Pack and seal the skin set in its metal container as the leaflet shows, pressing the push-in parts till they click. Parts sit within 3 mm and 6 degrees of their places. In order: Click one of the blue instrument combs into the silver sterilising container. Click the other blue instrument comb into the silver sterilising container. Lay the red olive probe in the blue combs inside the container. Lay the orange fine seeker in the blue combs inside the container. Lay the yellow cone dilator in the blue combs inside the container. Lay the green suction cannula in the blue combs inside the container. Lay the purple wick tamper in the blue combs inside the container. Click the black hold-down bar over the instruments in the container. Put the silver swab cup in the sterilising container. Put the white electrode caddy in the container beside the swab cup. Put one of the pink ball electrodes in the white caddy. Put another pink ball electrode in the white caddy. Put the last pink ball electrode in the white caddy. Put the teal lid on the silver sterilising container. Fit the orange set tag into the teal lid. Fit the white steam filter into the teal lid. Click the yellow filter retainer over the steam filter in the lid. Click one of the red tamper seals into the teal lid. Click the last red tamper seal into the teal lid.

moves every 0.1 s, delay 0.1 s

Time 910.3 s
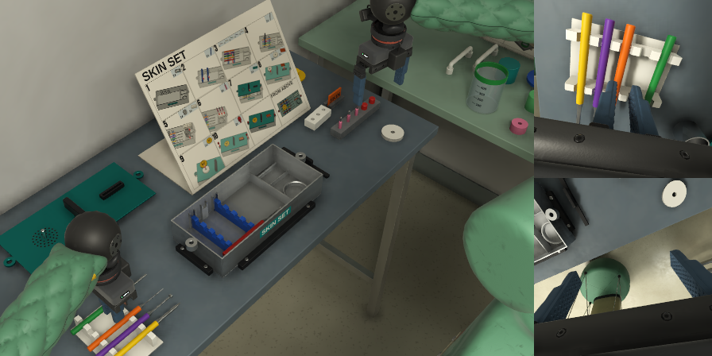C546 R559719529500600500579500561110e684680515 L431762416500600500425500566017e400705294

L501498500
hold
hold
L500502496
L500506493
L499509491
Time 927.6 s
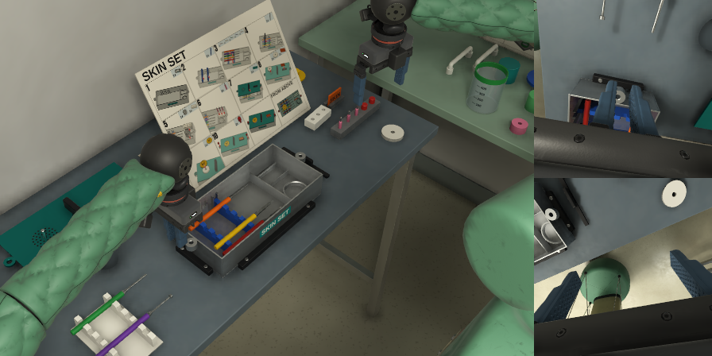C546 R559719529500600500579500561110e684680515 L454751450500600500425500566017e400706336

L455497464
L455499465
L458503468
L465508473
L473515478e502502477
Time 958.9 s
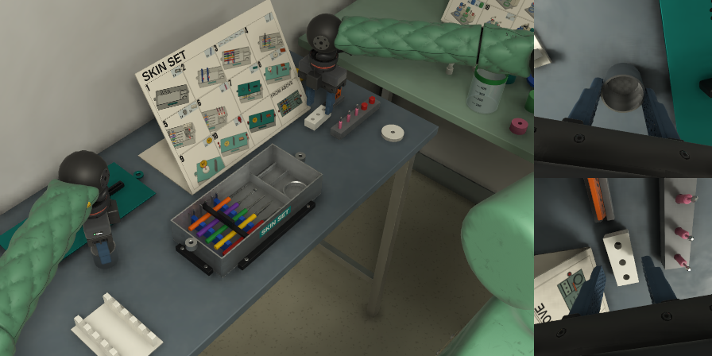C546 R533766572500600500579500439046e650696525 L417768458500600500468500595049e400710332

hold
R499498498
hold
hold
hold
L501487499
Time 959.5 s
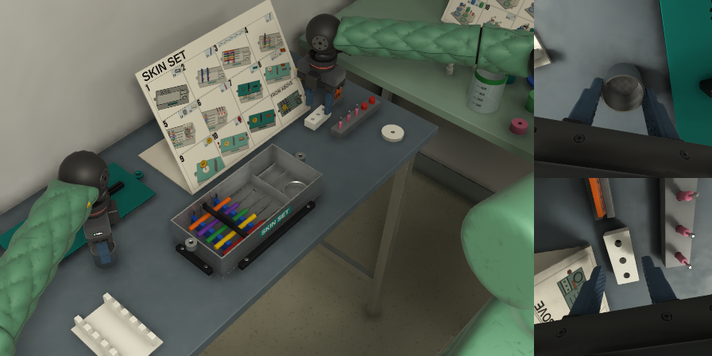C546 R532766572500600500579500439046e650696525 L417768458500600500468500595049e400710332

L503473500
L508462503500501500500
L515457506
L527460511500502500500
L539467517500503500500
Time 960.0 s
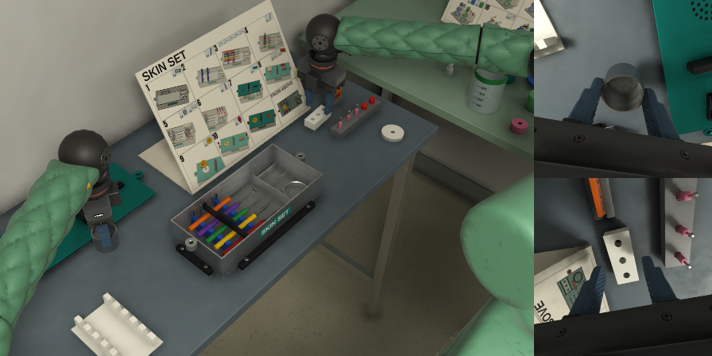C546 R532766572500600500579500439046e650696525 L420754460500600500469500595049e399705335

R501499499 L547480522500504500500
L553490525500504500500e510499545
L556497526500504500500e512500547
L557498526500505500500
L558499525500505500500
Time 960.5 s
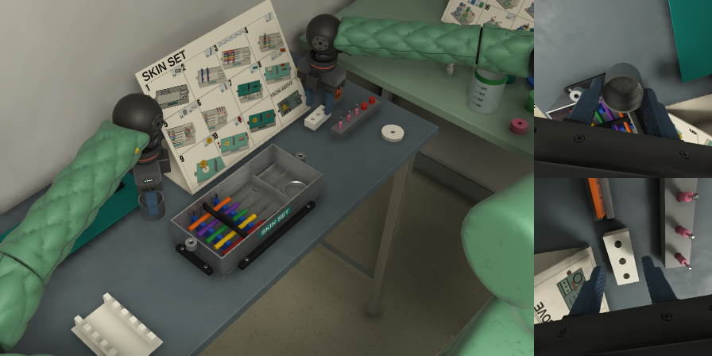C546 R532766572500600500579500439046e650696525 L446745472500600500475500597049e403701353

L555499524501505500500
L557499525501505499500
L556499526500505499500
L555499526500505500500
L557500525500505500500
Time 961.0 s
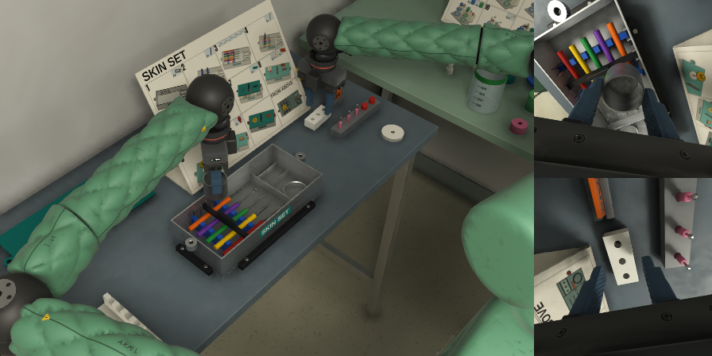C546 R533766572500600500579500439046e650696525 L476745487500600500485500599049e413702379

L555500524501504500500
L553500524501503500500
L548504521501503500500
L543510519500503499500
L533518514
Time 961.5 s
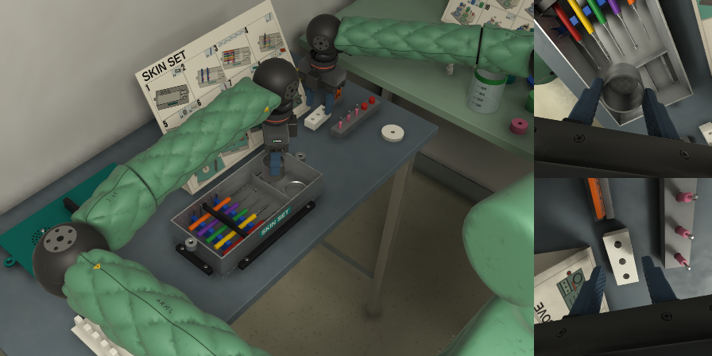C546 R533766572500600500579500439046e650696525 L506746501499600500492500600049e428703402

L524523510
L512522504501500500500
L504518501
L501511499
hold
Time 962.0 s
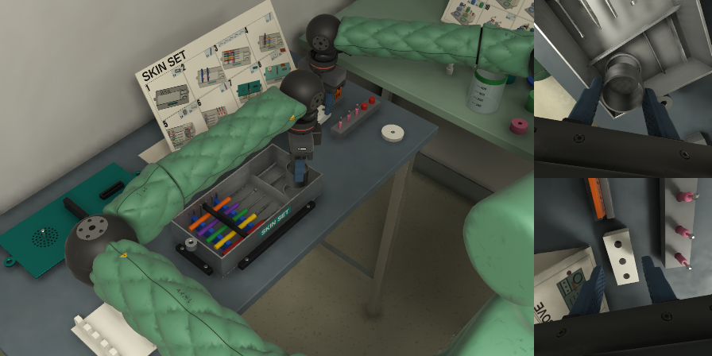C546 R532766572500600500579500439046e650695525 L517758507500600500493500600049e436709410

hold
hold
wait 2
L499498498
L499498497
hold
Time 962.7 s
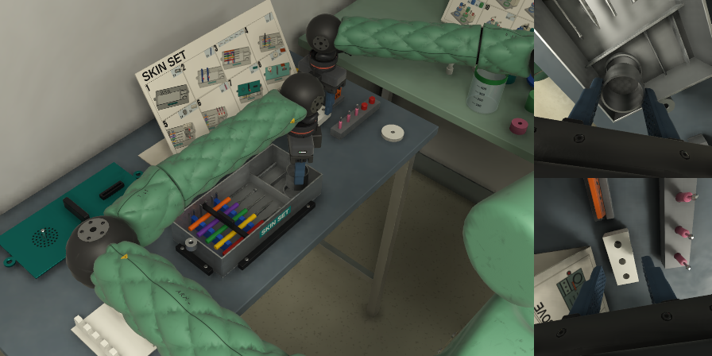C546 R533766572500600500579500439046e650696525 L517759507500600500494500600049e436710410

hold
hold
L500502499
L500506499
L500509499500500499500
L500509499
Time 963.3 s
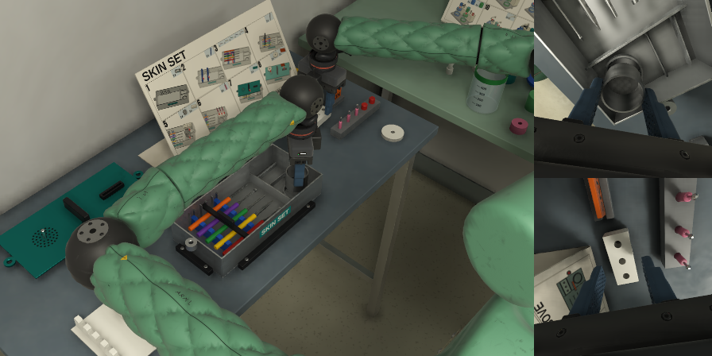C546 R533766572500600500579500439046e650696525 L517761506500600500493500600049e436711409

L500507499
L500506499
L501505499
L501505499
L500505498
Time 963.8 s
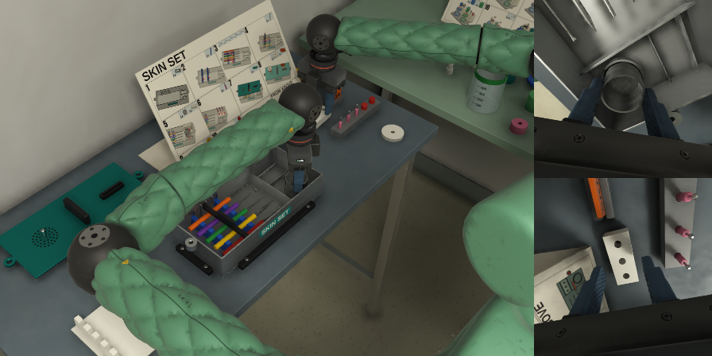C546 R532766572500600500579500439046e650696525 L517765507501600500493500600049e436713409

L500503498
L500501499
L500499499
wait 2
L499499498500500500510
L499499498500500500505
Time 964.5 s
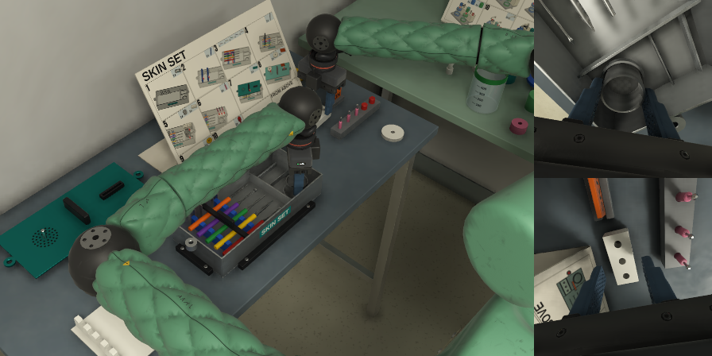C546 R533766572500600500579500439046e650696525 L517767507501600500494500600049e436714409

hold
hold
L500499499500500500495
hold
hold
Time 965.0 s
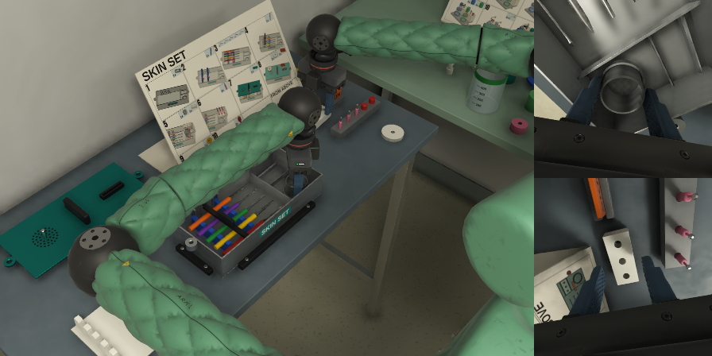C546 R533766572500600500579500439046e650696525 L517768507501600500494500600052e436714409

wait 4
R500501499 L500488498
R500504499 L497476498
R500507499 L485468497501501499500
R499507498 L472469494501503499480
R499508498 L456476491500505500500
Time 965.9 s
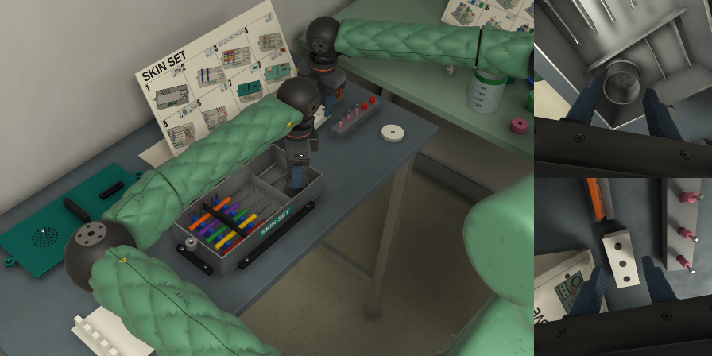C546 R533768572500600500579500439046e650697525 L514760506501600500494500600052e434710408

R499507499 L446484490500507500500
R500506499 L441492490500510500500
R500504499500500501481 L438495489500513501500
L437497489500515501500
L439497489500515500500
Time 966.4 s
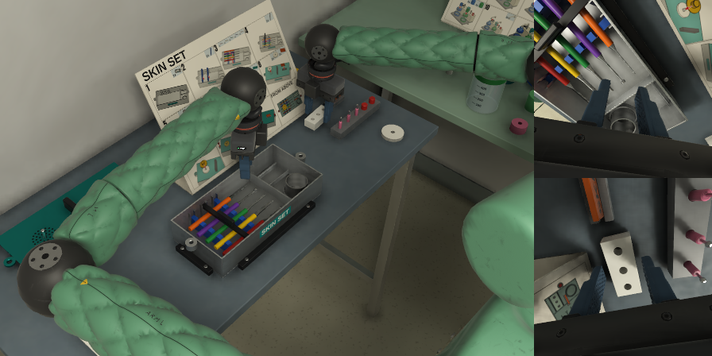C546 R532772572500600500579500439041e650699525 L485752502501600500510500599032e421705392

L439497489500514500500
L438497489500514501500
R500498498500500500493 L437497489500515501500
R500498498500500500504 L438497489500515501500
L437497488500515500500
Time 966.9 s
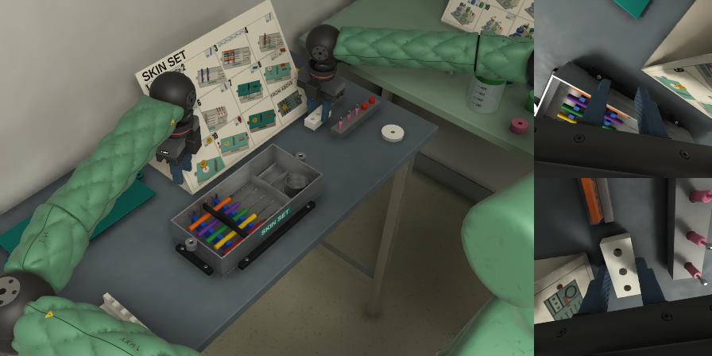C546 R532773572499600500579500439031e650699525 L452752496501600500537500593032e411703376

L438497488500515500500
L438497489500514501500
L439498489501513501500
L443502490501510501500
L448507490500507500500
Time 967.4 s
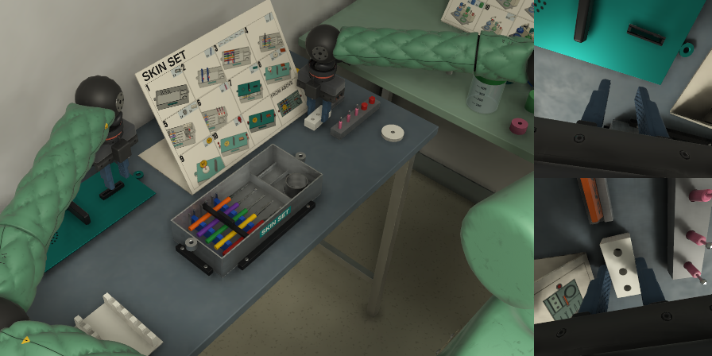C546 R532773572500600500579500439031e650699525 L418751491500600500561500579032e406701364

L460514492500505500500
L471520494500503501500
L485521497
L494518498
L499511499
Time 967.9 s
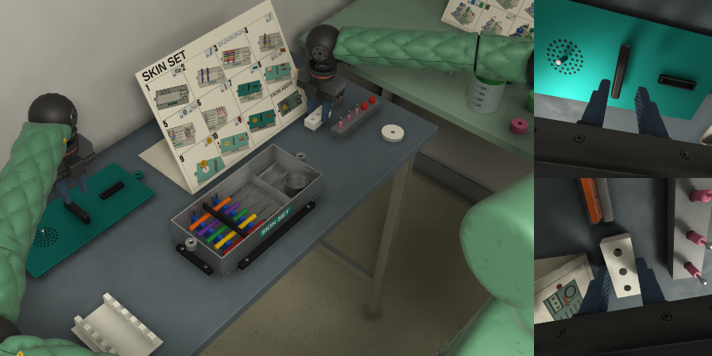C546 R532773572500600500579500439031e650699525 L398760487500600500567500574032e405704360

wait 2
L501498499
R500498499
hold
L501499499
hold
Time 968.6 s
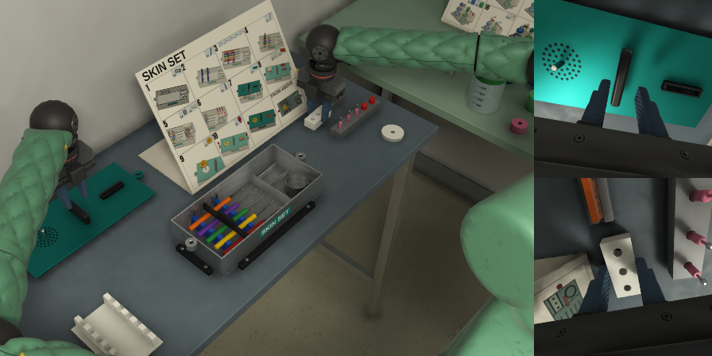C546 R532773572500600500579500439031e650699525 L398763487500600500567500574032e405705360

hold
hold
R499488497e489495502
R497476493
R492467484501500500500
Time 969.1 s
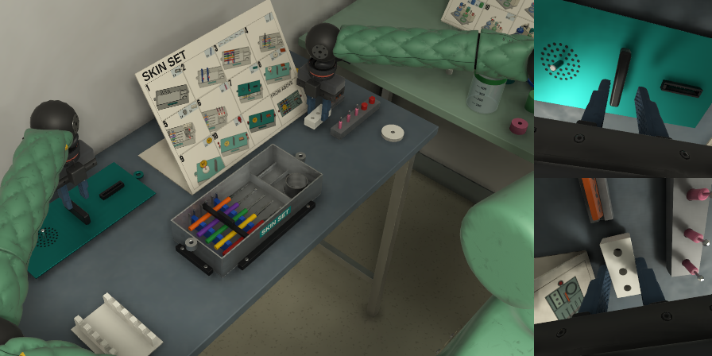C546 R532770571499600500579500439031e650698525 L398763488500600500567500574032e405705360

R486467473
R480470463501501501500
R476474457501502501500e483494503
R475479454501502501500e479495503
R473480452501502502500e478494503 Le504503510
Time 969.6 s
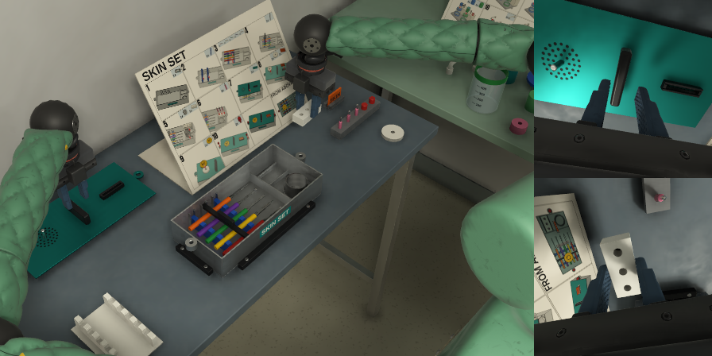C546 R522755554498600502578502437031e648692525 L398763487500600500567500574032e405705360

R473482450501502502500e476495502
R473482450501502502500e473496503 Le503502509
R476486454501502501500e473498502
R477491457501502501500 Le504500510
R482504464e475508502
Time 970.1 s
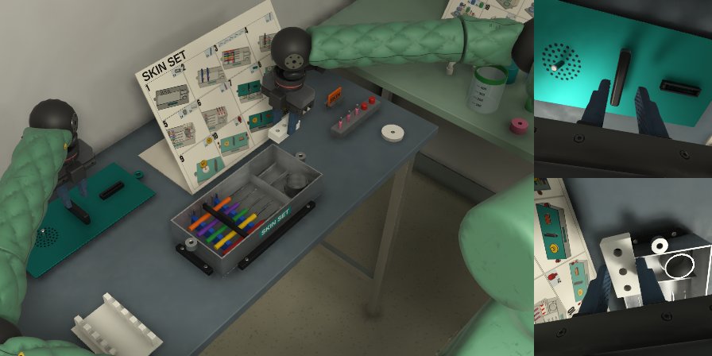C546 R508747529495600505575506435031e639687526 L398763487500600500567500574032e405705360

R485510473e478512501
R493519484e485515502 Le503504508
R497516493500500501500e490513501
R500507498e494508501
Re494506500
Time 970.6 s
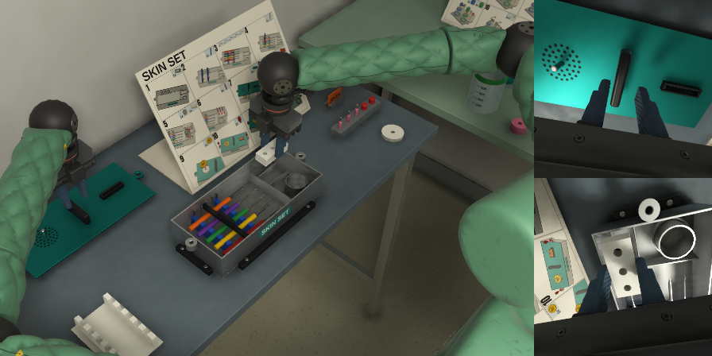C546 R503754519495600505575507434031e632690527 L398762488500600500567500574032e405704360

hold
R501498500
hold
hold
hold
R501498500
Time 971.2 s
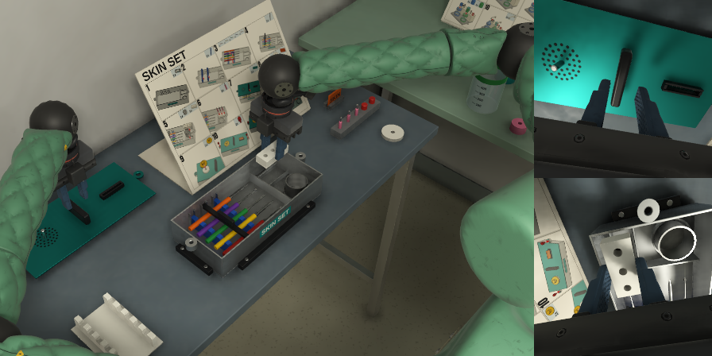C546 R503754519495600505575507434031e632691527 L398763487500600500567500574032e405704360

hold
hold
hold
R500501500
R500503500
R501507499
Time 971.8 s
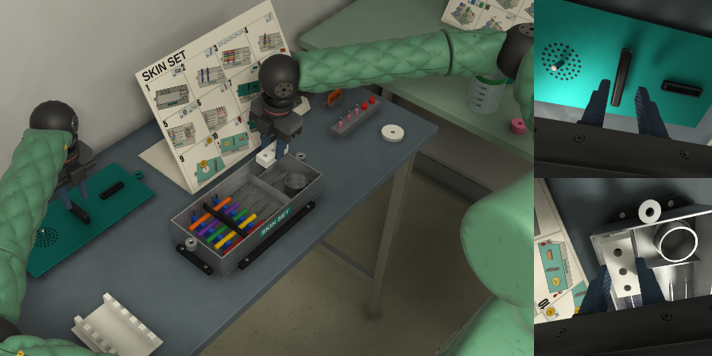C546 R503755519495600505575507434031e632691527 L398763487500600500567500574032e405704360

R501511499
R501513499
R501512499
R501512499
R501512499
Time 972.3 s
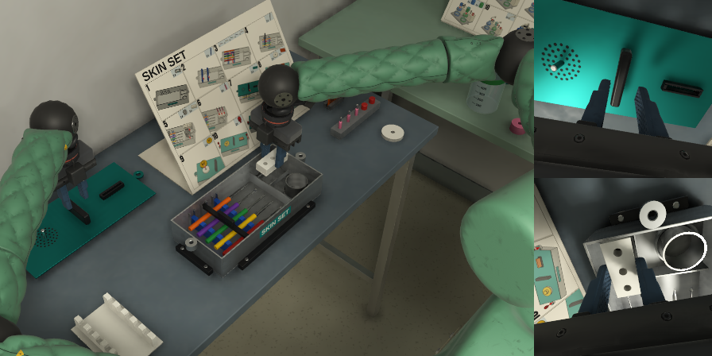C546 R503762519495600505575507434031e632694527 L398763487500600500567500574032e405704360

R501512499e493507500
R501513499e493507500
R500512500e494508500
R500512500
R501509499
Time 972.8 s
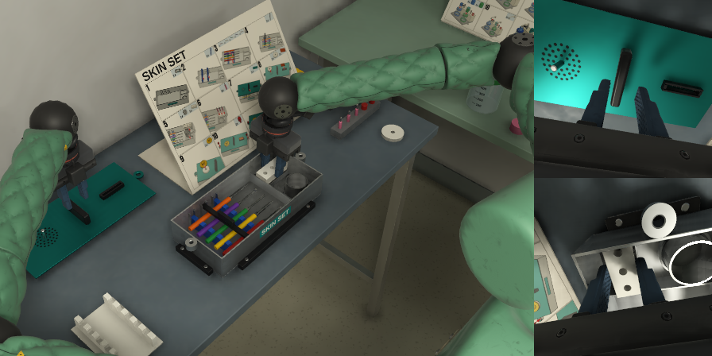C546 R503769519494600505575507434031e632697526 L398763487500600500567500574032e405704360

R501505499
R501501499
hold
hold
R501499499
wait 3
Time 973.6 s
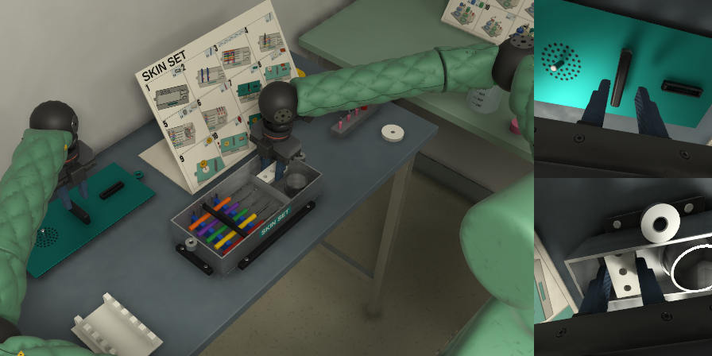C546 R503771519494600505575507434031e631698526 L398763487500600500567500574032e405704360

R501498499
hold
hold
hold
R501499499500500500510
R501500499500500500505
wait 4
R501489499
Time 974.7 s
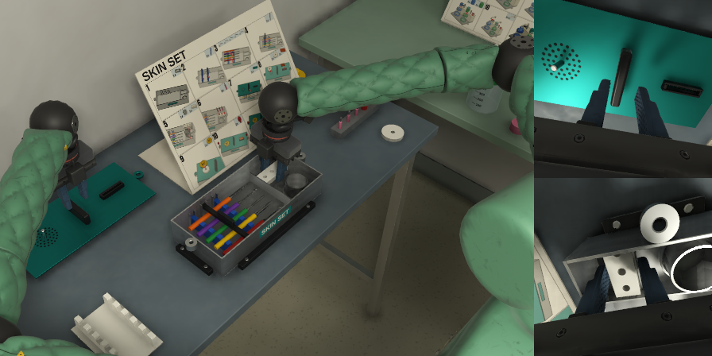C546 R503772519495600505575507434036e631699526 L398763487500600500567500574032e405704360

R503477499
R506466502
R510461507499500500484e504486500 Le504505510
R519463518e513486500
R529469529499500499500e521489499 Le504505510
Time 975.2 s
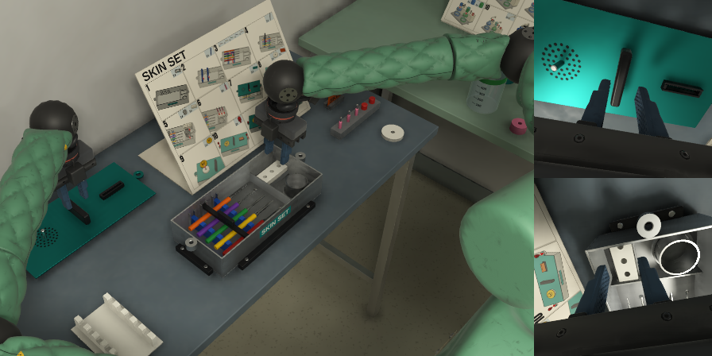C546 R506757521495600504575507434034e635693526 L398763487500600500567500574032e405704360

R538480537499501498500e527496498
R543485542499501498500e529498496
R546491544498500498500e528501496
R544494542498500498500e525503496 Le503504509
R540496540499500498500e520502496
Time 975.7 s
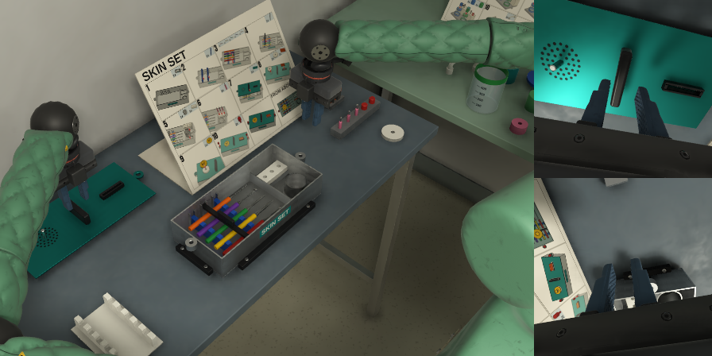C546 R528749543498600501575503434020e653689524 L398763487500600500567500574032e405705360

R537504535e514506497
R529510529500500499500e509506498
R522518521500500499500e504508499
R513521511
R505518503
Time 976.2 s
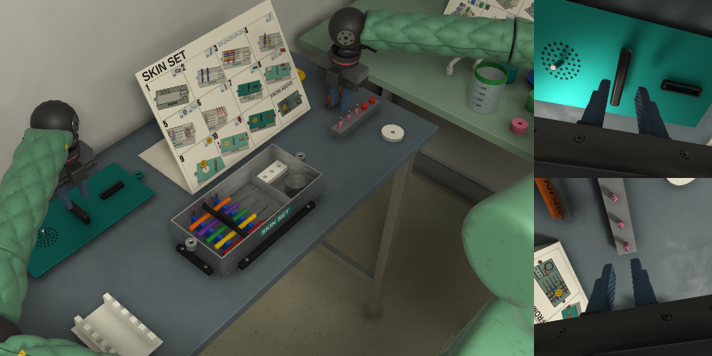C546 R544755560500600500575500434020e665690522 L398763487500600500567500574032e405704360

R501510500
R500502499
hold
R500498498
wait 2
R499498498
R498498497
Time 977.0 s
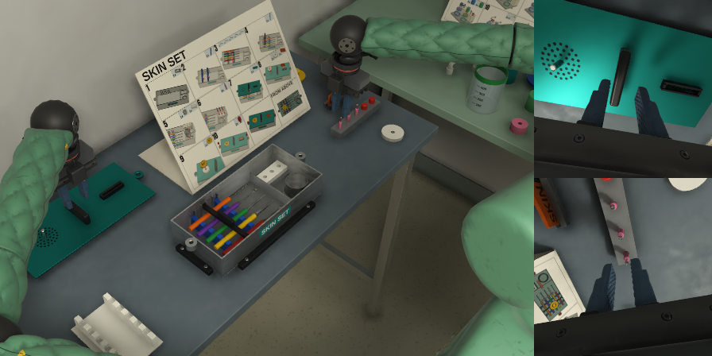C546 R545759560500600500575500433020e666693522 L398763488500600500567500574032e405704360

hold
hold
hold
R502502497
R503506496
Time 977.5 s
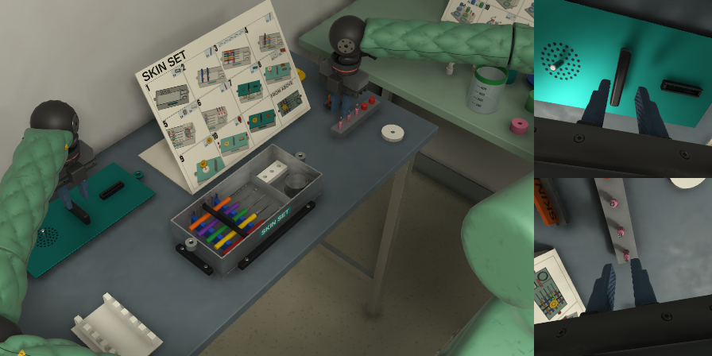C546 R544759560500600500575500434020e666693522 L398763488500600500567500574032e405704360

R503510496
R501512498
R500514499
R499513498
R499509498
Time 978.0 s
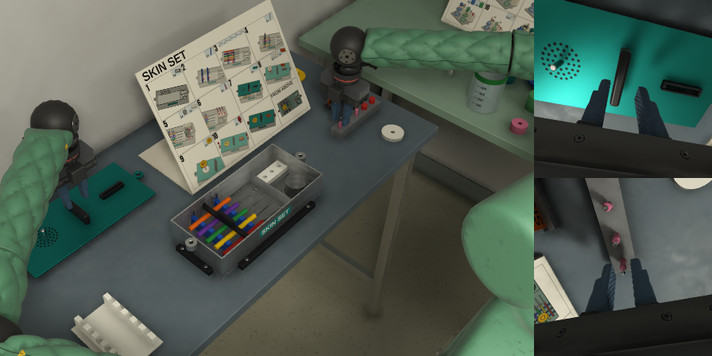C546 R545766559500600500575500434020e666695521 L398763488500600500567500574032e405704360

R500504499
R500500499
hold
R500498498500500500486
hold
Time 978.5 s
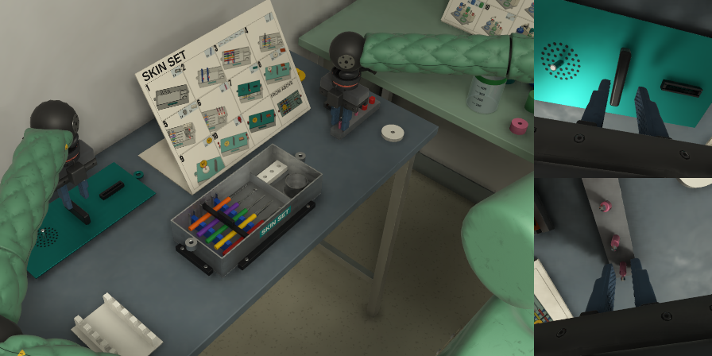C546 R545769559500600500575500434020e666697521 L398763487500600500567500574032e405704360

R500498499
hold
hold
R500498499500500500497
hold
hold
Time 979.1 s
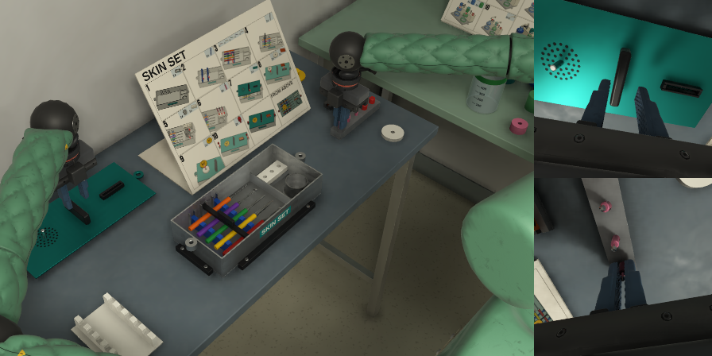C546 R545769559500600500575500433006e666697521 L398763488500600500567500574032e405704360

R500488498e490495503
R499478498
R497470496
R493467491
R482468482
